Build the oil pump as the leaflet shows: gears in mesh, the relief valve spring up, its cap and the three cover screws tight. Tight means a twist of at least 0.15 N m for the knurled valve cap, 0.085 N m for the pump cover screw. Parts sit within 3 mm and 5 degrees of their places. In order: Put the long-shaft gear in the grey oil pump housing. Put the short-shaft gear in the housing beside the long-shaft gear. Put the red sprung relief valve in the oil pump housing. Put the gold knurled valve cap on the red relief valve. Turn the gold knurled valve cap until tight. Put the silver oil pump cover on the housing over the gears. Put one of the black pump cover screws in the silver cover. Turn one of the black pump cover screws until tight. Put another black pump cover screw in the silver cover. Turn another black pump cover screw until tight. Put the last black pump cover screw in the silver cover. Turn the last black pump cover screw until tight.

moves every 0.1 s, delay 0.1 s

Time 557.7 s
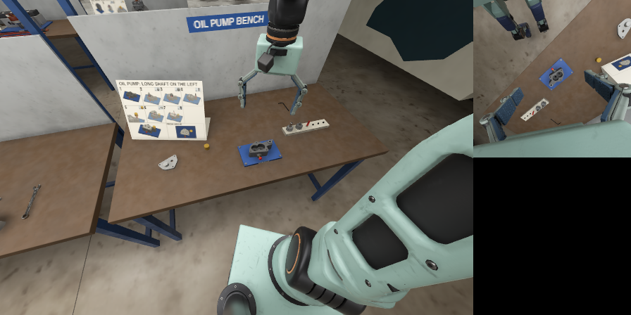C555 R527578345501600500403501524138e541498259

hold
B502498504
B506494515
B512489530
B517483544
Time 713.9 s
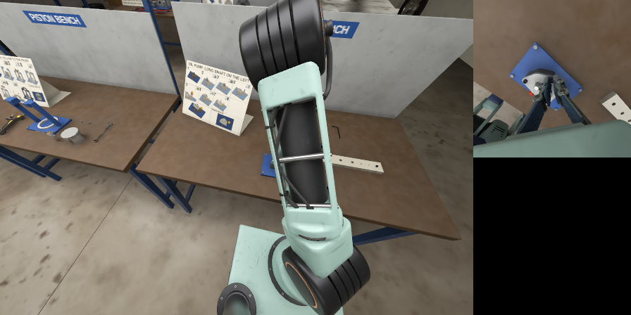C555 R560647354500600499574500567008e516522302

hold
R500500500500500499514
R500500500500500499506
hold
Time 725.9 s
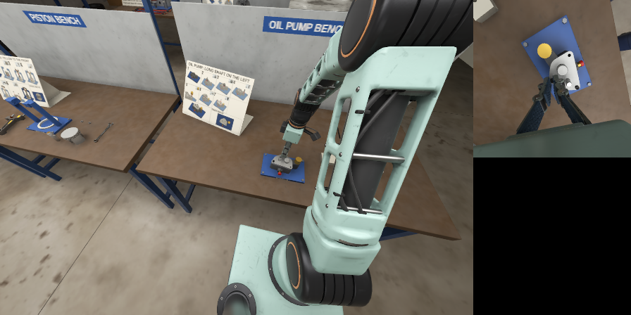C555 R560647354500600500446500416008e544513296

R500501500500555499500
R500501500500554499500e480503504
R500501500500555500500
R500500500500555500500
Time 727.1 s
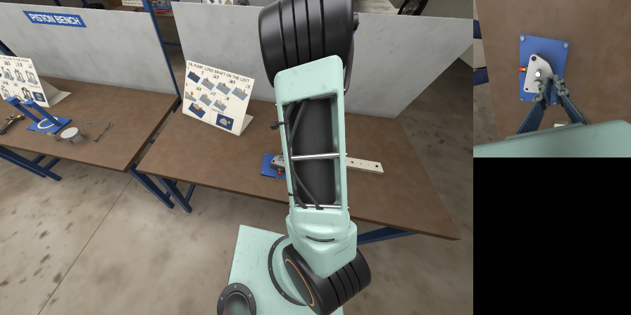C555 R560647354501600499494501600008e521519301

R500500500501554499500
R500500500501555499500e478513504
R500500500500555500500
R500500500500553500500
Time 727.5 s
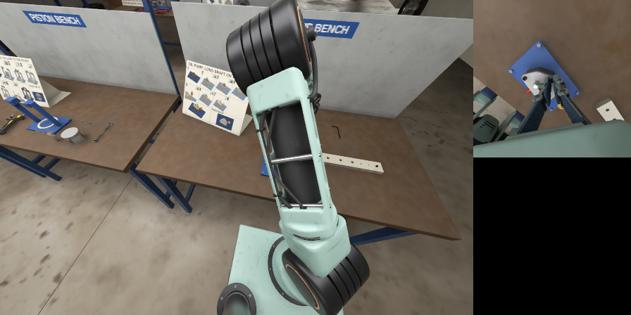C555 R560647354501600499569500572008e511524303

R500500500500542499500
R500500500500529499500
R500500500500516500500
R500501500500506500500
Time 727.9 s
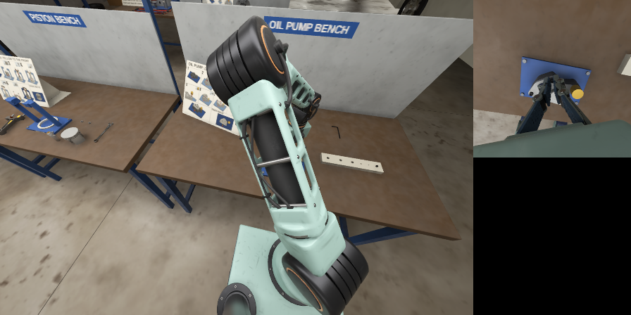C555 R560647354501600499598500517008e505529304

hold
hold
R500501500500500500515
R500501500500500500505
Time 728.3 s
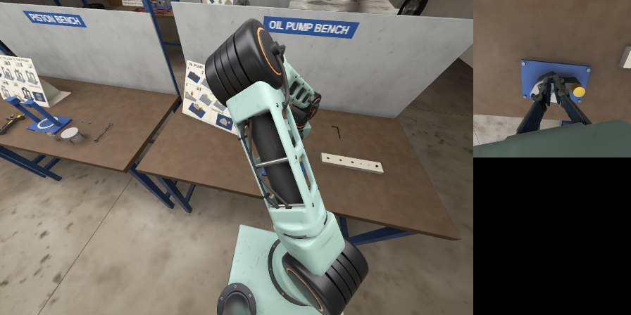C555 R560647355500600499599500512008e505529305

hold
hold
hold
hold
R500492500e496498496
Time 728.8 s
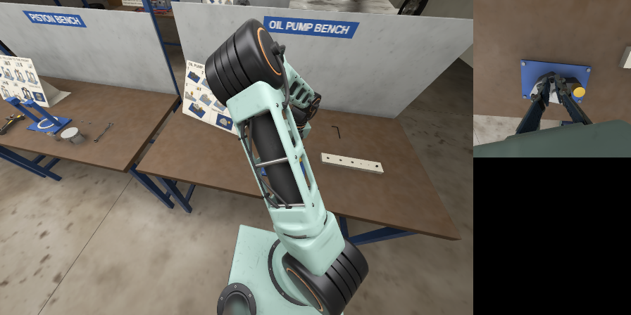C555 R560647354500600499599500512013e505529305

R501482500500500500513
R506471499500497500500
R514464499500492500500
R530467498500484500500
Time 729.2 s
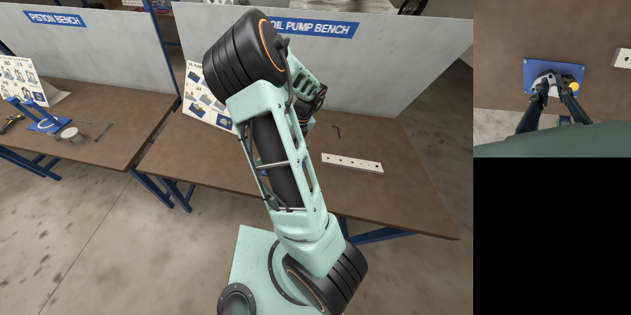C555 R561638354501600500599499515025e505526301

R547474496499477500500
R557486496499475500500
R559496496500474500500
R561504495500473500500e542504517
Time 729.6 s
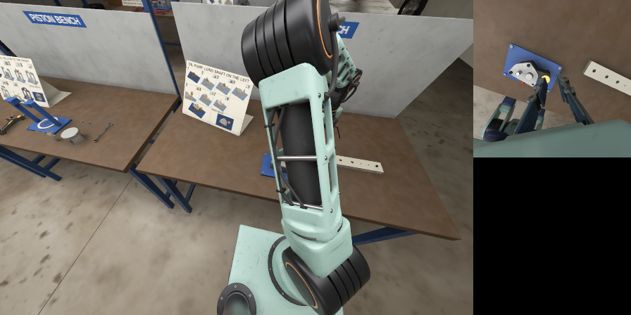C555 R582629352501600499588500548026e518520301

R561508495500474500500e542509518
R559511496500474500500e544510517
R559512496500473500500e545512514
R559514495501473499500e546514512
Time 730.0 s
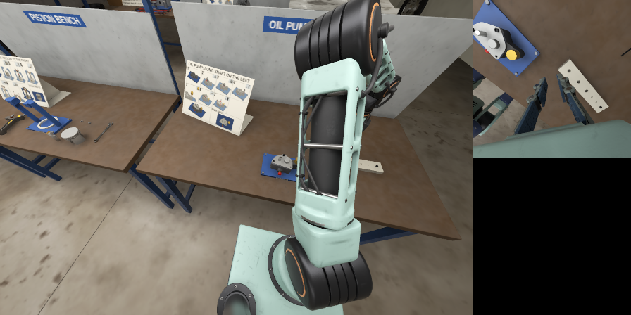C555 R608632350500600499562501578026e538524309

R560514495501473499500
R559513495501474499500
R559513496501474500500
R558513496501473500500
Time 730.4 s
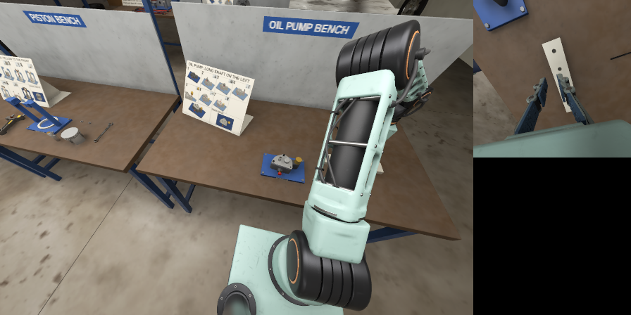C555 R635638347500600499526501597026e559531313

R559514495501473499500
R559515495501474499500
R557516496501476499500
R548518497501482499500
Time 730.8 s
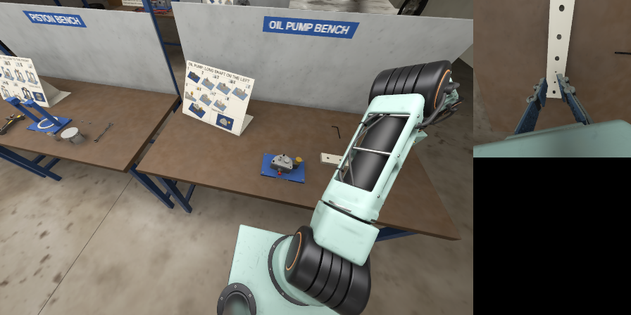C555 R660644344500600499486501599026e582543312

R536519498501490499500
R520516499501496499500
R507511501
hold
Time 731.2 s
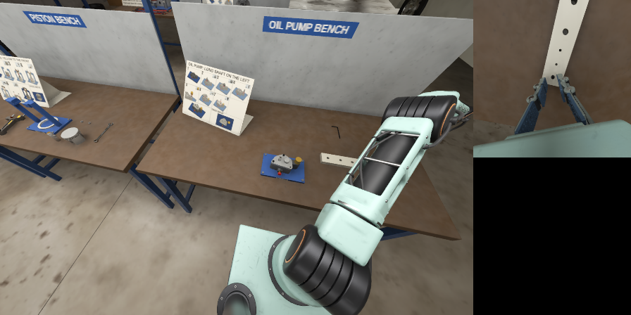C555 R673651343500600499473501596026e596557308

R499501501500500499500
hold
hold
hold
